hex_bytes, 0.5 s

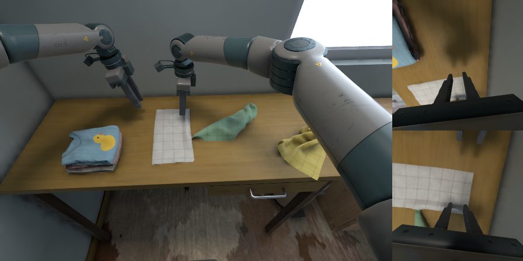R -56 543 590, -7 100 -2, -5 2 100, 34. L -227 498 583, 24 97 1, -4 0 100, 30. Base. Head -3 49. Camera 1419, 0 76 66, 100 0 0

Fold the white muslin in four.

8027FE80A7FA7F87FABB3805802803800800800C34800800800800800
